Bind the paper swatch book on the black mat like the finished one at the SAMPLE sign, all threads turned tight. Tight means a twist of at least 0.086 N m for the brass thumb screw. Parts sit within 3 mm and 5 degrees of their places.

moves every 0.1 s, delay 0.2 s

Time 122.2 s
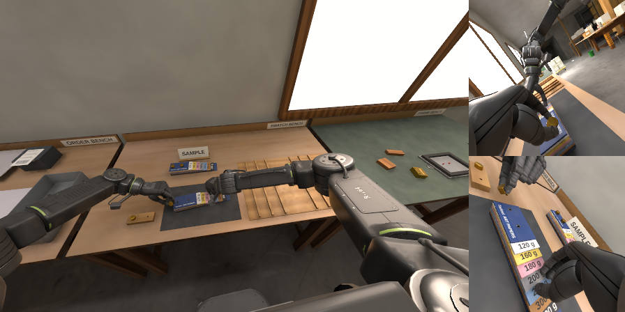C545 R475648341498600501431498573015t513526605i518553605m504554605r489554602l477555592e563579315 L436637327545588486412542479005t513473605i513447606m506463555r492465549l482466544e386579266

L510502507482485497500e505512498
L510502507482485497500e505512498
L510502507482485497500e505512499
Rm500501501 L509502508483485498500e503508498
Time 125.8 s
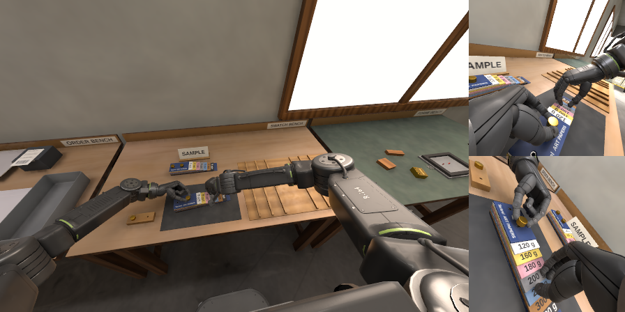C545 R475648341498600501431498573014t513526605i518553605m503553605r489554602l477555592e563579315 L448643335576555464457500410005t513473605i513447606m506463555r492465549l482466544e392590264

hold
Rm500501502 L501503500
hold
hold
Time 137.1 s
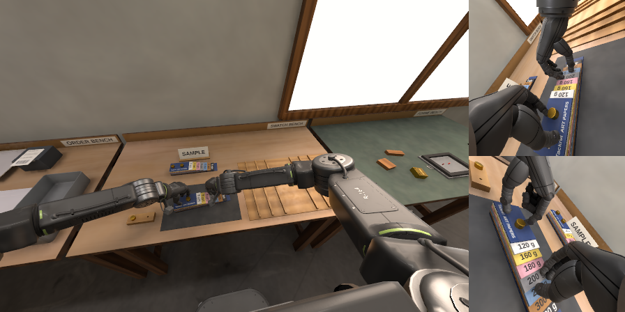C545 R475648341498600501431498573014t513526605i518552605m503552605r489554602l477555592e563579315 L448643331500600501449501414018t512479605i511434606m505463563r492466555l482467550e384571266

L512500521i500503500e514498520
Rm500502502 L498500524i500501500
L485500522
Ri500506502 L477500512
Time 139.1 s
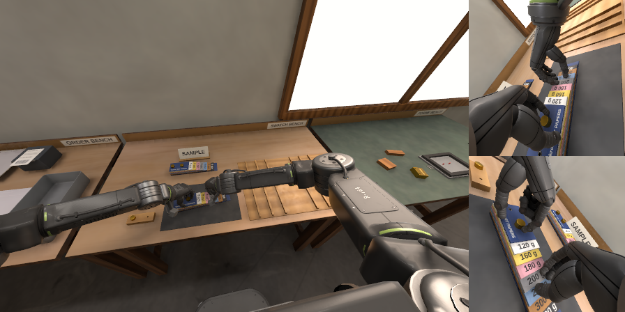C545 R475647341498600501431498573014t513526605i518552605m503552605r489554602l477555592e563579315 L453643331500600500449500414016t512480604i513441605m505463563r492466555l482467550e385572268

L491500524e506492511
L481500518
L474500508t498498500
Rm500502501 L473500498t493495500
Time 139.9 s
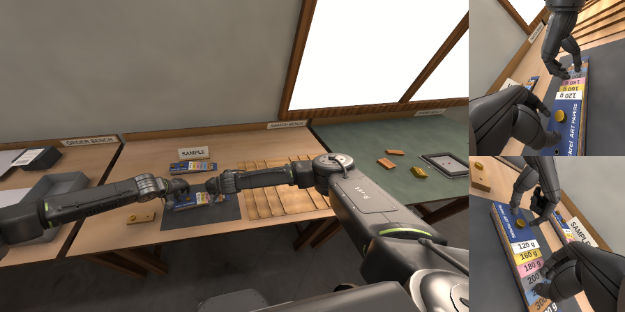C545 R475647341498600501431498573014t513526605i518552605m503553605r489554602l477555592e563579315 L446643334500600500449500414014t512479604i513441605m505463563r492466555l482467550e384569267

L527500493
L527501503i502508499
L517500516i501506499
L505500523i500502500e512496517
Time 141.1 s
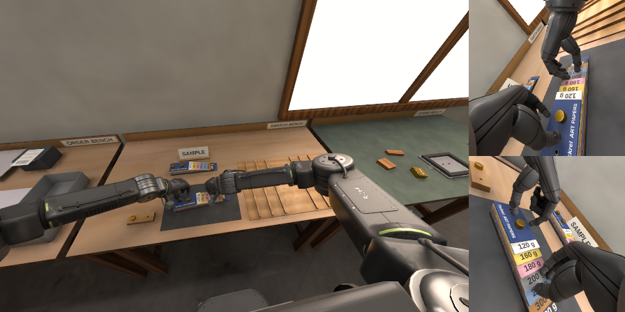C545 R475648341498600501431498573014t513526605i518552605m503552605r489554602l477555592e563579315 L446643336500600500449500414015t513480605i512442605m505463563r492466555l482467550e385569269

Ri500507502 L527500493i501501500
L527501503i502508500
L517500516i501506500
Ri500507502m500501502 L505500523i500502500e512495518
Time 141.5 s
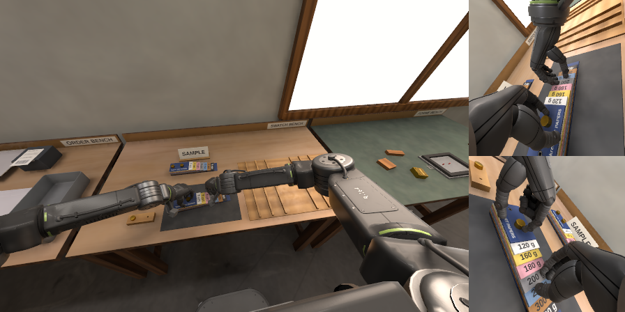C545 R475648341498600501431498573014t513526605i518552605m503553605r489554602l477555592e563579315 L453643331500600500449500414016t512480604i513440605m505464563r492466555l482467550e385572268

L491500524e507493512
L481500518e499490503
Ri500507502 L474500507
L474500497t493495500
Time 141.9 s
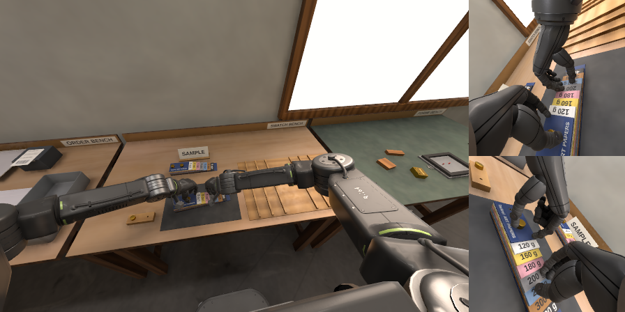C545 R475648341498600501431498573015t513526605i518553605m503553605r489554602l477555592e562579315 L452643338501600500449500414019t520484605i513442606m505463563r492466555l482467550e388571273

L483501486t492492499
L495501478t498497500
Ri500508501 L510500477
L520500483
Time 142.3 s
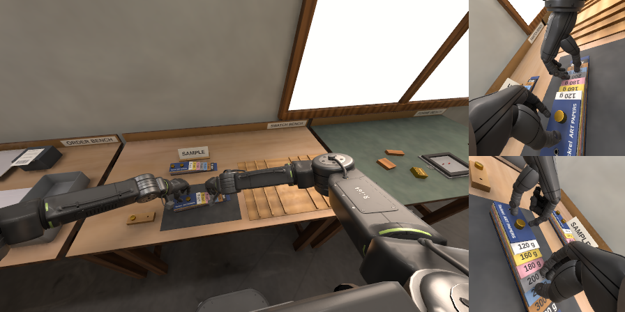C545 R475648341498600501431498573014t513526605i518552605m503552605r489554602l477555592e563579315 L446643334500600500449500414014t512479605i513442605m505463563r492466555l482467550e384569267

L527500493t501501500
R504512498i500509502 L527500503i502508499
L517500516i501506499
Rm499502502 L505500523i500501500
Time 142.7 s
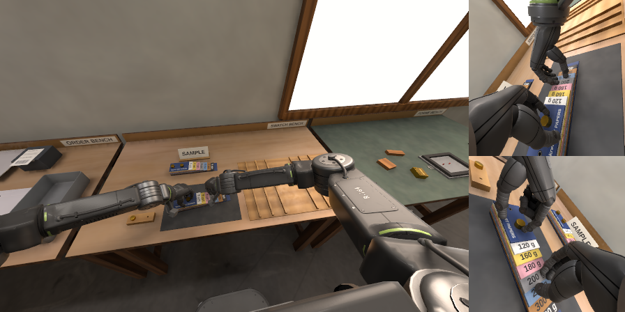C545 R475648341498600501431498573014t513526605i518552605m503552605r489554602l477555592e563579315 L453643331500600500449500414015t513480605i513441606m505463563r492466555l482467550e385572268

L491500524
L481500518
L475500507t497498499e493490495
Ri500508502m500501502 L474500497t493495499
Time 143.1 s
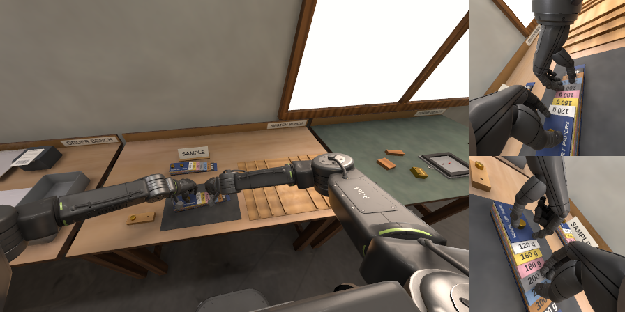C545 R475648341498600501431498573015t513526605i517553605m503553605r489554602l477555592e562579315 L452643338501600500449500414019t521484605i513441606m505463563r492466555l482467550e387571272

L483500487t492492499
R503513499 L495501478t498497500
Ri500508503 L510501477t499500500
L520500482
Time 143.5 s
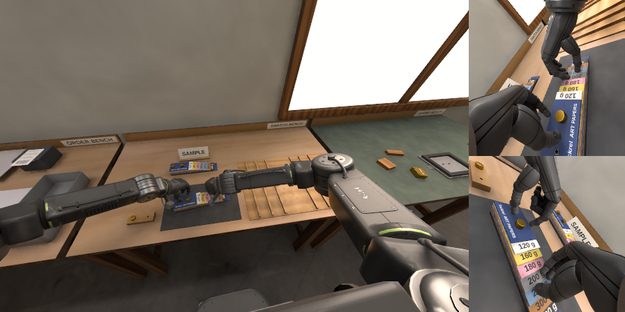C545 R475648341498600501431498573014t513526605i517552605m503552605r489554602l477555592e563579315 L446643335500600500449501414014t512479604i513441606m505463563r492466555l482467550e384569267

R504512499 L527500493
Ri501510502m500502502 L526501504i502509499
Ri501510502 L517500516
L505500523i500501500
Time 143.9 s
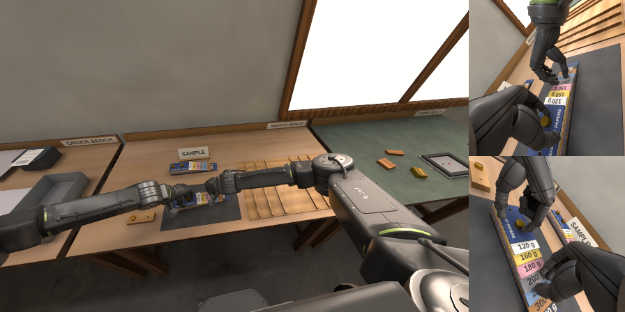C545 R475648341498600501431498573014t513526605i517552606m503553606r489554602l477555592e563579315 L452643331500600500449500414015t512480604i513440606m505463563r492466555l482467550e385572269

L491500524
L481500518
L475500508
L474500498t493495500e488491488
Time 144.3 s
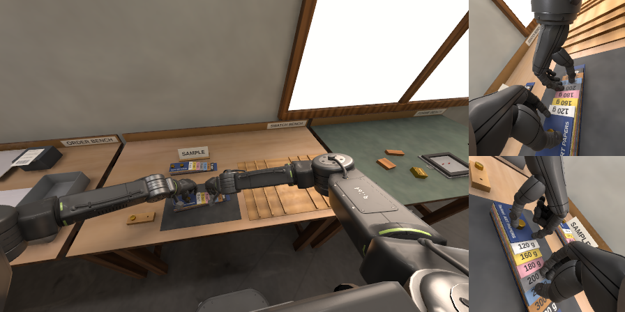C545 R475648342498600501431498573014t513526605i518552606m503553606r489554602l477555592e562579315 L453643337500600500449500414018t518483605i513441606m505463563r492466555l482467550e388572272

L483501486t492492499e488494486
L495500478t498497500
L510500477
L520500483t501501500
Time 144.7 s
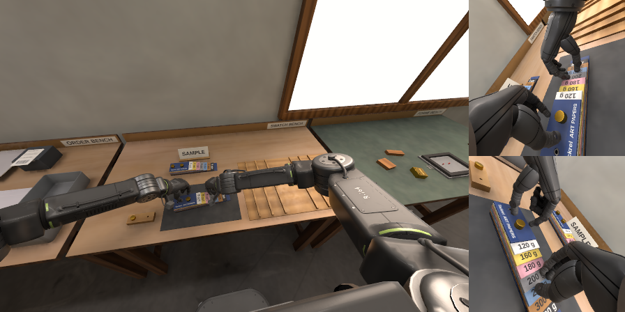C545 R475648341498600501431498573014t513526605i518552605m503552605r489554602l477555592e563579315 L446643334500600500449500414014t511479605i513441606m505463563r492466555l482467550e384569268

Ri500510502 L527501494
L526501503i502508499
Ri500511502m500503502 L517500516i501506499
L505500523i500502500
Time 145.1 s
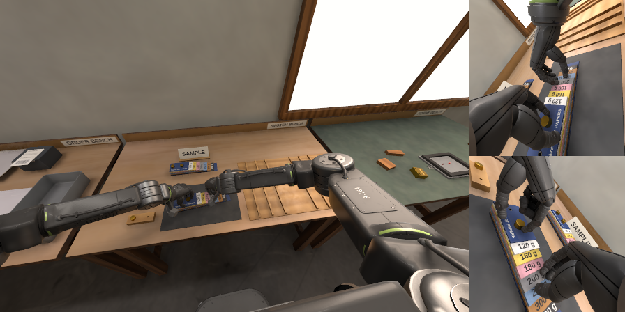C545 R475648341498600501431498573014t513526605i518552605m503553605r489554602l477555592e563579315 L452643331500600500449500414016t512480605i513440606m505463563r492466555l482467550e385572269

Rm500502501 L491500524
L481500518i499499500
L474500507
Rm500501501 L474501500t493495500
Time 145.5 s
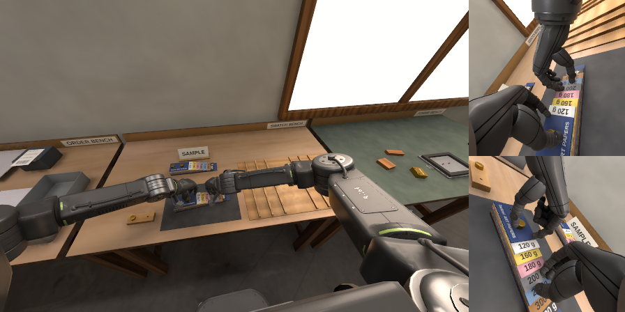C545 R475648342498600501431498573015t513526605i518553606m503554605r489554602l477555592e562579315 L452643338500600500449500414019t520485605i513442606m505463563r492466555l482467550e387571273

Rm500500501 L482501498t492492499
Rm500500501 Lt498497499
hold
Lt501501500
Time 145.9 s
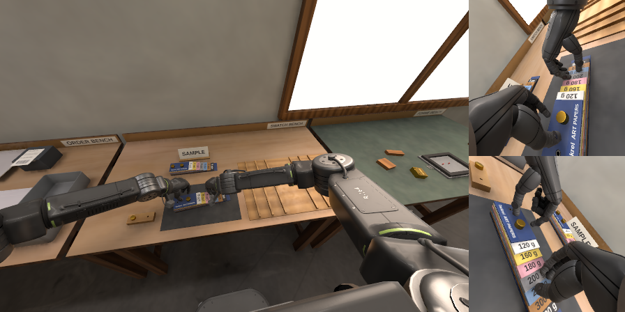C545 R475648341498600501431498573014t513526605i518552605m503553605r489554602l477555592e563579315 L445643338500600500449500414014t512479604i512441605m505463563r492466555l482467550e385570269

hold
hold
L501500491
Ri501510502 L502500482e494498492
L510500478e495502492
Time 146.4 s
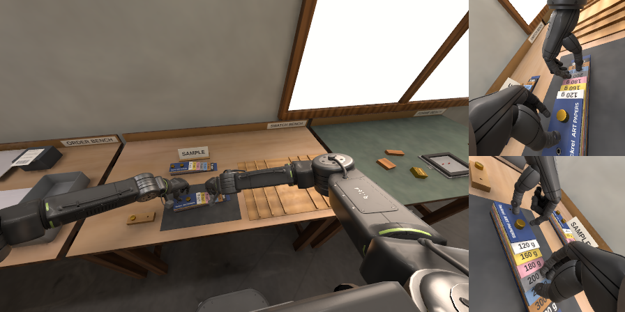C545 R475648341498600501431498573015t513526605i518552605m503553605r489554602l477555592e563579315 L445643337500600500449500414015t512480604i512441605m505463563r492466555l482467550e384570269

L518500481
L525501492i501501500
L528501501499500500500i502507499
L519500513i502508499
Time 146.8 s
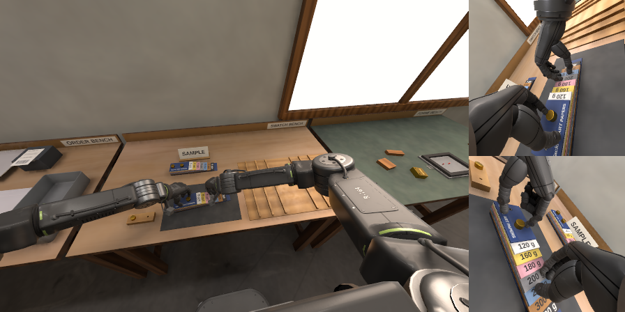C545 R475648341498600501431498573014t513526605i518552605m504552605r489554602l477555592e563579315 L450643331500600500449501414018t513480604i511436606m505463563r492466555l482467550e384571267

Ri500510502 L508500522i500502500
L494500524
L483500520
L476500509
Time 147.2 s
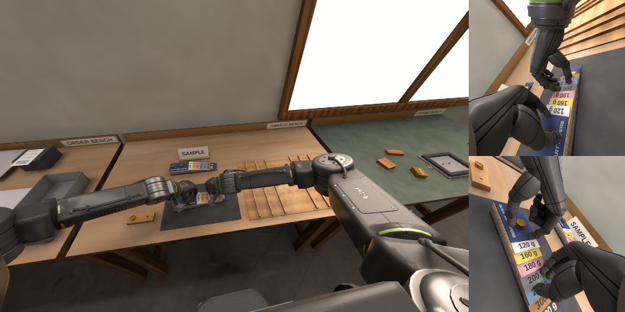C545 R475648341498600501431498573015t513526605i518553605m503553605r489554602l477555592e562579315 L453643336500600500449500414016t514481605i513442605m505463563r492466555l482467550e388572272

L473501499t493496500
Ri500507502m500499502 L479501488t492495500
L491501479t496496499e489498485
Rm500500502 L507500477t499499500e493500490
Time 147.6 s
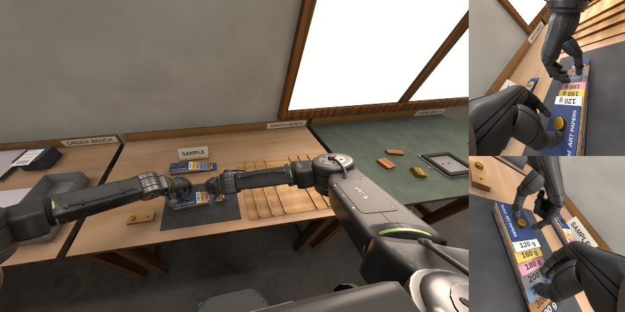C545 R475648342498600501431498573015t513526605i518554605m503553605r489554602l477555592e563579315 L446643337500600500449500414015t513481605i513442605m505463563r492466555l482467550e385570269

Ri500508502 L519500481
L526501491
L529501500i502508499
Rm499503501 L520500513i502509499
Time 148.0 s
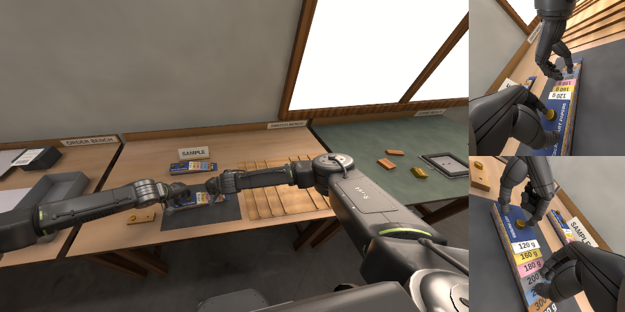C545 R475648341498600501431498573013t513526605i518552605m503551605r489554602l477555592e563579315 L450643331500600500449500414018t512480605i512435606m505463563r492466555l482467550e384571267

Ri500509502 L508500522i500502500
L494500524
Rm500502501 L482500520i499499500
L475500509
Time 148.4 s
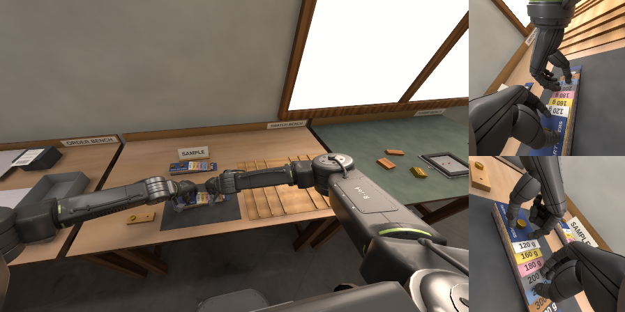C545 R475648341498600501431498573014t513526605i517553606m503552605r489554602l477555592e562579315 L453643336500600500449500414015t513480605i513442606m505463563r492466555l482467550e388572272

L473500499t494497499
L479501489t492496499
Ri500506501 L492501480t495497499
L507501477t499499500
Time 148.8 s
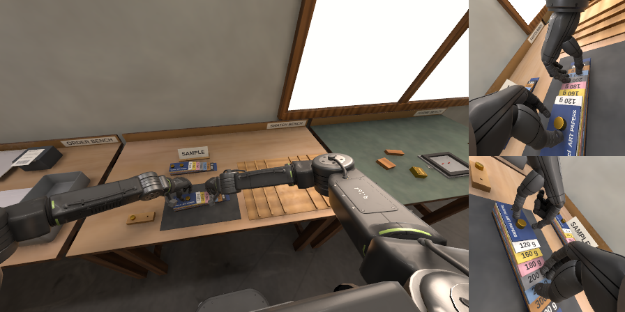C545 R475648342498600501431498573015t513526605i518553606m503552605r489554602l477555592e563579315 L446643337500600500449500414015t513480605i513442605m505463563r492466555l482467550e385570269

L518500481t499500500
R503512498i501508502 L526500490i501501500e507505508
Rm500504502 L530500500i502507499
L520500512i502509499
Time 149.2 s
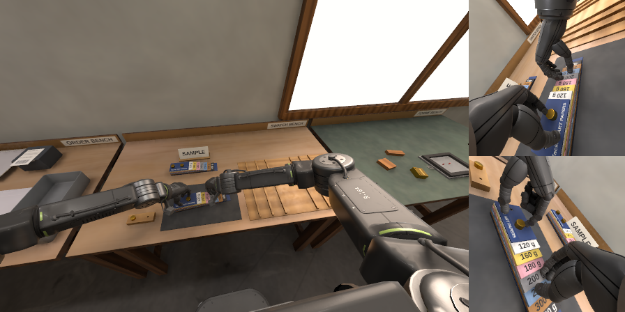C545 R475648341498600501431498573013t513526605i518552605m503551604r489554602l477555592e563579315 L450643331500600500449500414018t512479605i511435606m505463563r492466555l482467550e384571266

L508500522i500503500
Rm500503502 L493501524i499500500
L482500520
L475500509t499500500i500499500
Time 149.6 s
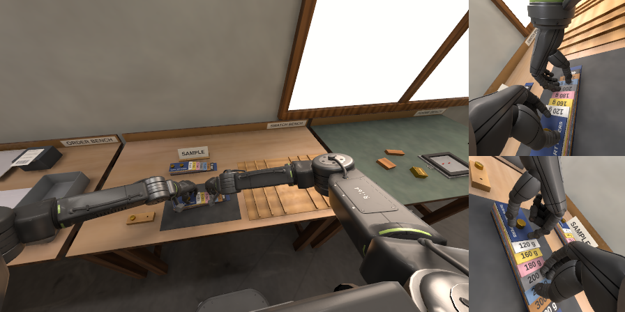C545 R475648341498600501431498573015t513526605i518553605m503553605r489554602l477555592e562579315 L454643336500600500449500414015t513480605i513442605m505463563r492466555l482467550e388571272

L473501501
Ri500505502 L477501498t488498500
Lt489496499
Lt498499500
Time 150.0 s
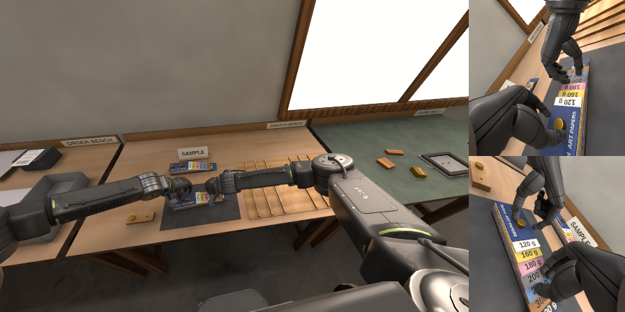C545 R475648342498600501431498573015t513526605i518554605m504553605r489554602l477555592e562579315 L446643338500600500449500414016t514481605i513441605m505463563r492466555l482467550e385569270

hold
hold
L499491500t501501500i500499500
L496484499
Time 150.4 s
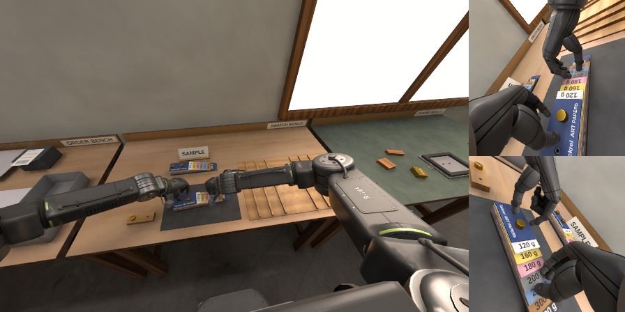C545 R475647341498600501431498573014t513526605i518553606m503552605r489554602l477555592e563579315 L445643337500600500449500414015t512480605i513441605m505463563r492466555l482467550e385569269

L484482493
L471488487
L457496481e479485469
L450501478
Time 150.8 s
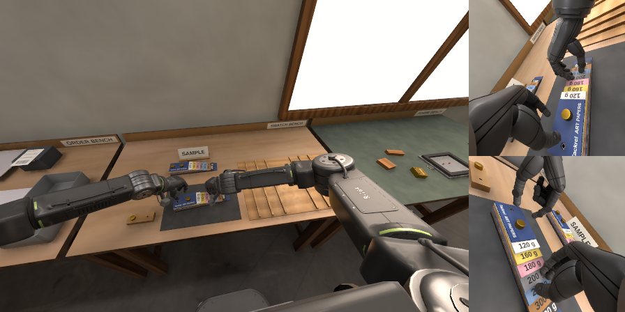C545 R475647341498600501431498573014t513526605i518553606m503552605r489554602l477555592e563579315 L440638335500600500449500414016t512481605i513441605m505463563r492466555l482467550e381566265

L446503476
L445504475
L445503475
L446504476
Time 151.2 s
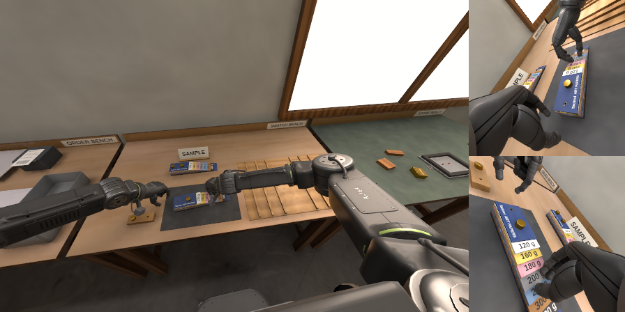C545 R475648342498600501431498573014t513526605i518553606m503552605r489554602l477555592e563579315 L423639327500600500449500414016t512481605i513441605m505463563r492466555l482467550e374562252

L450505478
Ri500507501m500504501 L455506480
L464506484
L474506488
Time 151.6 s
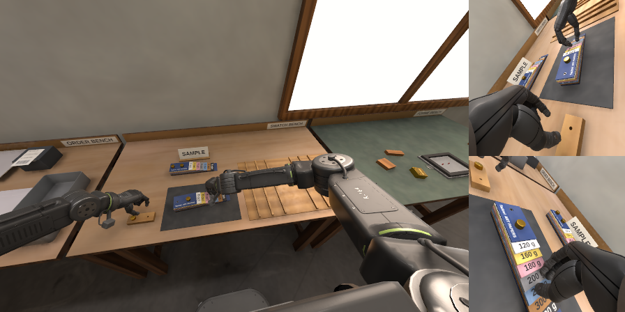C545 R475648342498600501431498573014t513526605i518553606m503552605r489554602l477555592e563579315 L407640320500600500449500414016t512481605i513441605m505463563r492466555l482467550e371560243

L485504494
Ri500506502
L498500500
hold
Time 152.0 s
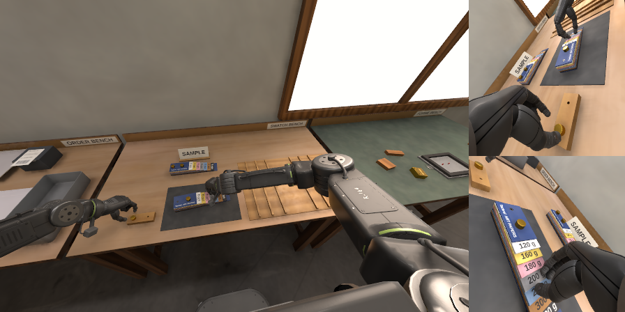C545 R475648342498600501431498573015t513526605i517553605m503553605r489554602l477555592e563579315 L398642316500600500449500414016t512481605i513441605m505463563r492466555l482467550e370560236

hold
Rm500503502
L501504501500501501500
L501512503500502501500
Ri501506502 L501518503
Rm499503502 L501519502
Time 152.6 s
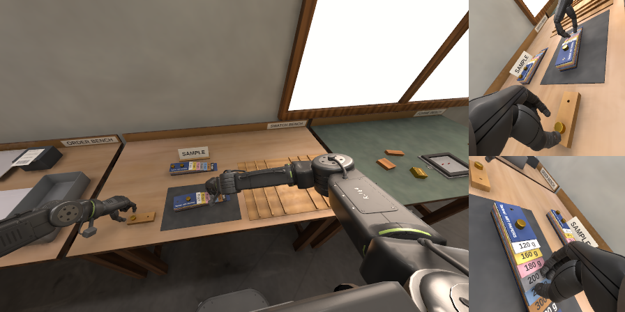C545 R475648342498600501431498573015t513526605i517553605m503553605r489554602l477555592e563579315 L398643316500600500448500414016t512481605i513441605m505463563r492466555l482467550e370560237

L500514501
L501508500
Rm500503503
hold
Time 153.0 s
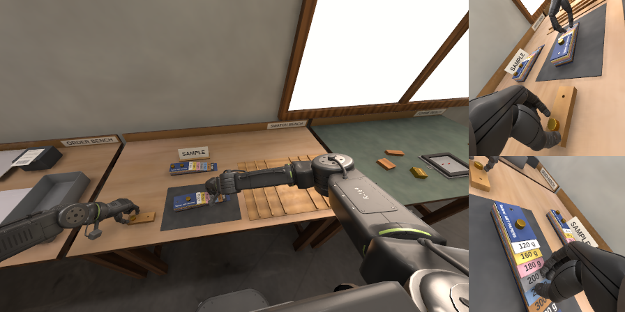C545 R475648342498600501431498573014t513526605i518552605m503553605r489554602l477555592e563579315 L398648317500600500447500415016t512481605i513441605m505463563r492466555l482467550e371562239

Lt500494500i499505500
hold
Lt500494500i500505500
Ri500507503 Lt500495500i501506500
Rm500504503 Lt500495500i501506500
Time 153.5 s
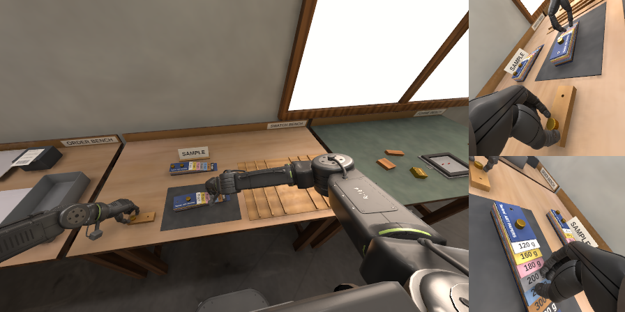C545 R475648342498600501431498573014t513526605i518552605m503552605r489554602l477555592e563579315 L398649317499600500447500415011t512477605i512444605m505463563r492466555l482467550e371563239

Ri500507502 Lt500495500i500504500
Rm500504502 Lt500496498i500504498m500500499
Ri500508501 L500501501t501492497i501508497m500500497r500500498l501500498
Ri500509501m500504501
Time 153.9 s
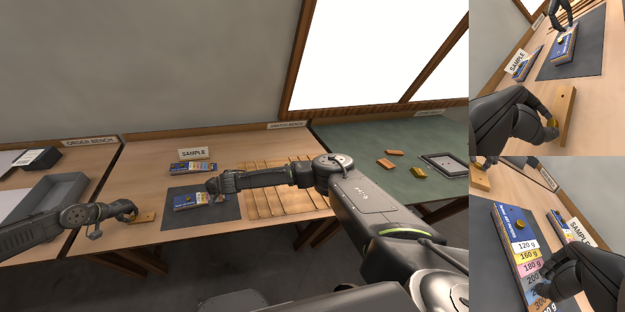C545 R475648342498600501431498573014t513526605i518552606m503553606r489554602l477555592e563579315 L398648317499600500448500415006t512474605i513447606m505463563r492466555l482467550e371563239

Ri500508501 Lt501490498i501509498m500500497r500500497
Lt501491498m500500497l500500498
Lr500500498
hold
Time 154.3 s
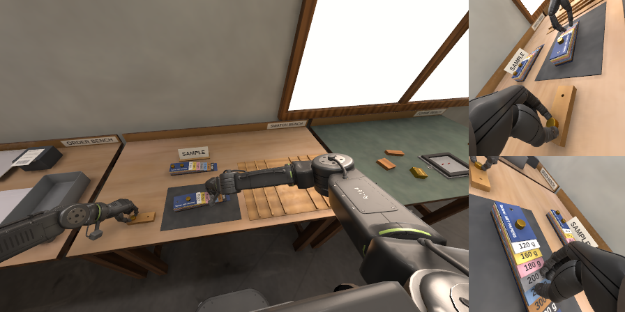C545 R475648342498600501431498573015t513526605i518553605m503553605r489554602l477555592e563579315 L398649317499600500447500415005t513473605i513448605m505463559r492466553l483467548e371563239

Lm500500497r500500498l501499498
Ri500507502
hold
L501499501m500500498r500499498l500499499
L501492501
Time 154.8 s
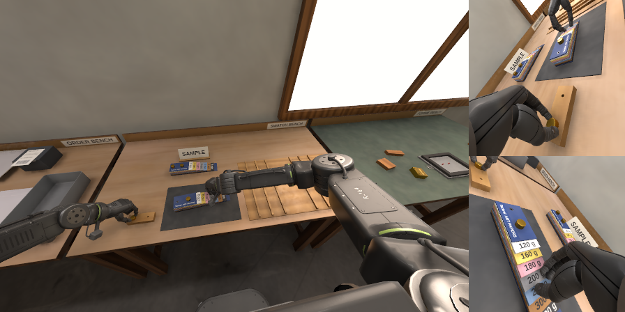C545 R475648342498600501431498573015t513526605i518553605m503553605r489554602l477555592e563579315 L398649317499600500447500415005t513473605i513448606m505463556r492466551l483467546e371563239

Rm500503502 L501484501
L503475501
L507472503
L519475507e499490502
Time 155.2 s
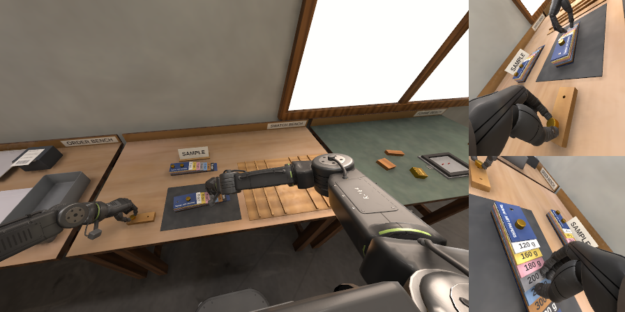C545 R475648342498600501431498573015t513526605i518553605m503553605r489554602l477555592e563579315 L398645317499600500448500415005t513473605i513448606m505463554r492465549l482466545e370561238

L533482513e502494515
L547491518e505498527
L555497521e509502537
L560501523
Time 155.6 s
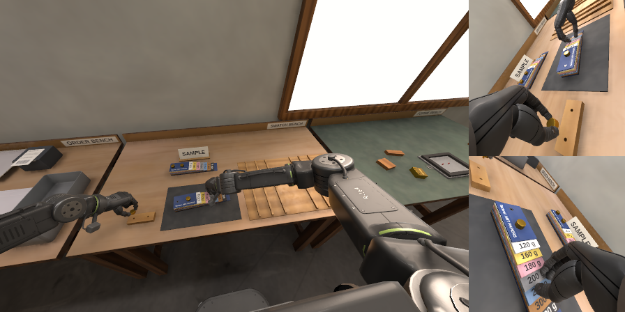C545 R475648342498600501431498573015t513526605i518553605m503553605r489554602l477555592e563579315 L405637320499600500448500415005t513473605i513448606m505463554r492465549l482466545e371559241

L560502523
Ri500507502 L556504521500500499500
L550506518
L540507515
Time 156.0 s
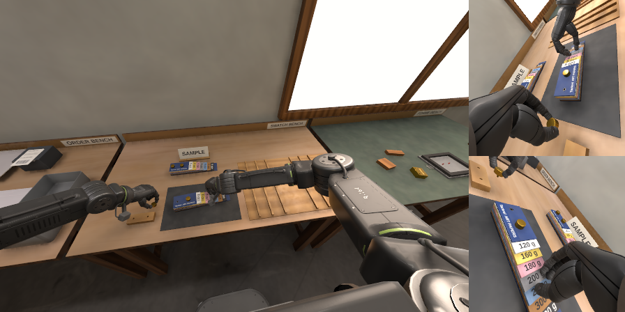C545 R475648342498600501431498573015t513526605i518553605m503553605r489554602l477555592e563579315 L424637327499600500447499415005t513473605i513448606m505463554r492465549l482466545e375561255

L530507511
L518505507
hold
hold
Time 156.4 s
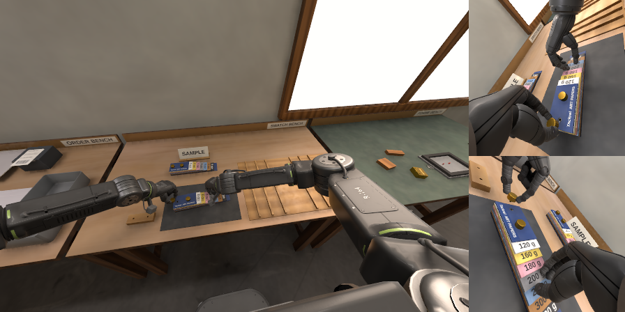C545 R475648341498600501431498573015t513526605i518553605m503553605r489554602l477555592e563579315 L438640332500600499447499415005t513473605i513448606m505463554r492465549l482466545e380565263

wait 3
L500501500
Ri500506502 L500502500
L500503500
Rm501502502 L500503500
